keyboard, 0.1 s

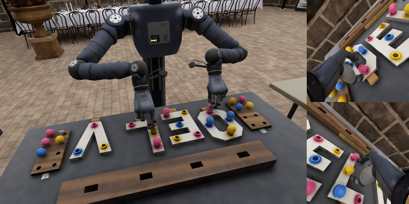R -43 465 526, 0 100 -1, 20 -1 -98, 38, tips 15 21 124, 24 73 125, 6 73 125, -10 42 58, -22 41 53. L 250 478 650, 0 100 0, -4 0 100, 38, tips 14 -21 124, 25 -74 126, 6 -73 125, -10 -42 58, -21 -40 53. Base. Camera 553, -3 57 82, 100 6 0

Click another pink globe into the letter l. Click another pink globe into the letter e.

R> a22 r2 w1 e2 z2 ring 0 0 -1 L> d7 r8 w3 e2 z2 ring 0 -1 -1 little 0 1 0
